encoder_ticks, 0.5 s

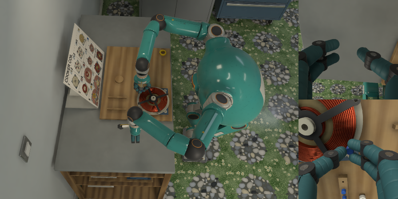R joints 123 34 -81 91 100 -85 79, 466 51 87, -2 1 -100, 100 7 -2, 1, tips 0 -11 145, 12 7 147, -12 8 147. L joints 132 97 -100 106 -72 86 -49, 471 369 145, -1 0 -100, 12 -99 0, 26, tips 0 22 145, 12 -21 146, -12 -21 146. Torso joints 383. Base. Camera 410 985 1552, 0 -51 -86, -100 -8 4
3448,2432,1125,3083,3191,1079,2946,1,0,-11,145,12,7,147,-12,8,147,3549,3148,909,3258,1225,3031,1496,26,0,22,145,12,-21,146,-12,-21,146,383,0,0,2048

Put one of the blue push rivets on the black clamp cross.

3474,2290,1111,2913,3194,1086,2920,0,0,-4,143,12,2,145,-12,3,145,3552,3150,911,3258,1227,3036,1496,25,0,22,145,12,-21,146,-12,-21,146,381,0,0,2048
